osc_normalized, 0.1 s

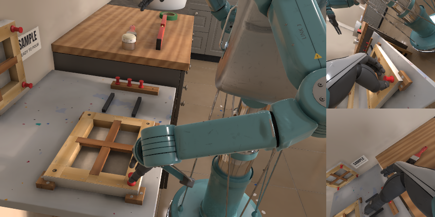R 460 -44 348, 7 87 -49, 86 -30 -41, 96, tips 15 -12 123, 21 106 124, 4 106 125. L 202 490 76, 35 12 -93, -35 94 -2, 26, tips 16 -26 125, 24 -66 125, 7 -68 126. Base. Camera -25 917 579, 31 -78 -54, -90 -43 10

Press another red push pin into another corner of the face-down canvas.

[0.000, 0.000, 0.000, 0.000, 0.000, 0.000, -1.00, 0.000, 0.000, 0.000, 0.000, 0.000, 0.000, 0.000, 0.000, 0.000, 0.039, -0.078, 0.072, 0.000, 0.000, 0.000, 0.41, 0.000, 0.000, 0.000, 0.000, 0.000, 0.000, 0.000, 0.008, -0.007, 0.000, 0.000, 0.000]
